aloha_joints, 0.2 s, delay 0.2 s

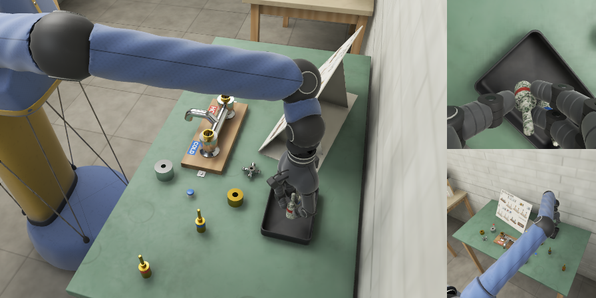R joints 108 25 -133 55 -69 33 -9, 1009 -388 90, 0 0 -100, -64 77 0, 12, tips 0 -18 176, 15 19 178, -15 16 177. Torso joints 649. Base. Camera 977 -978 894, -16 67 -72, 98 20 -3
[1.890, 0.428, -2.328, 0.965, -1.202, 0.575, -0.154, 0.08, 0.000, -0.018, 0.176, 0.015, 0.019, 0.178, -0.015, 0.016, 0.177, 0.649, 0.000, 0.000, 0.000]

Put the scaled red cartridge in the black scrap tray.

[1.867, 0.418, -2.332, 0.926, -1.205, 0.609, -0.177, 0.00, 0.000, -0.005, 0.171, 0.015, 0.006, 0.173, -0.015, 0.007, 0.174, 0.649, 0.000, 0.000, 0.000]
